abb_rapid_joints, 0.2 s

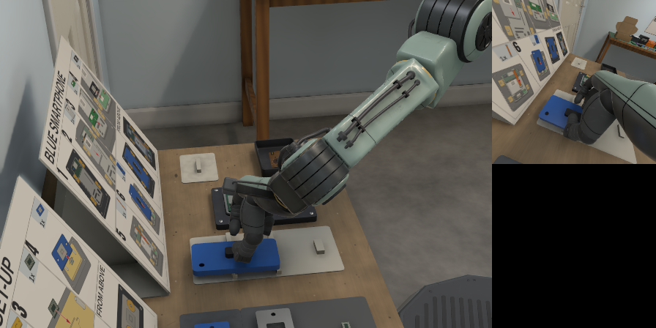R joints -58 42 36 -39 -92 141, 542 443 38, 33 10 -94, 30 -95 0, 15, tips 22 32 128, 23 80 130, 8 53 89, -13 48 79. Torso joints 713. Base. Camera 336 1304 756, 18 -82 -54, -98 -20 -2
MoveAbsJ [-57.9,42.2,36.1,-39.5,-91.5,141.1], vmax, fine, tool0;
g_MoveTo 15.5;
Set_thumb [21.8,31.9,128.2];
Set_index [23.1,80.3,130.3];
Set_middle [7.9,52.6,89.4];
Set_ring [-13.4,47.9,79.2];
Set_torso [713.5];
Set_base [0.0,0.0,0.0];

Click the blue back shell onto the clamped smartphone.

MoveAbsJ [-58.0,43.4,32.2,-39.4,-89.6,143.0], vmax, fine, tool0;
Set_thumb [21.8,31.8,128.3];
Set_index [22.5,80.0,130.2];
Set_middle [7.9,52.7,89.5];
Set_ring [-13.4,48.1,78.5];
